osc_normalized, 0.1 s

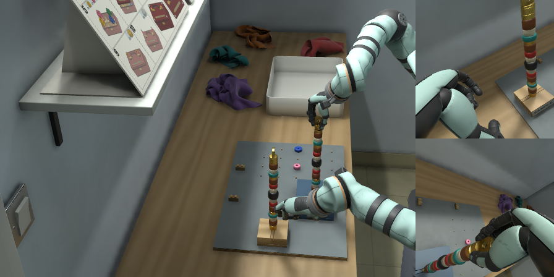R 503 3 289, 0 0 -100, 65 -76 0, 15, tips 13 25 104, 19 51 105, 3 53 104. L 544 294 196, -1 -42 -91, -100 2 0, 29, tips 13 -11 91, 13 -68 91, 5 -37 62. Base. Camera 516 1463 1176, 17 -83 -54, -98 -17 -5

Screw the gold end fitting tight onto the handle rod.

[0.000, 0.000, 0.000, 0.000, 0.000, 0.098, 0.99, -0.006, -0.038, 0.013, 0.006, 0.024, 0.006, -0.001, 0.015, 0.008, 0.000, 0.000, 0.000, 0.000, 0.000, 0.000, 0.29, 0.000, 0.000, 0.000, 0.000, 0.000, 0.000, 0.000, 0.000, 0.000, 0.000, 0.000, 0.000]
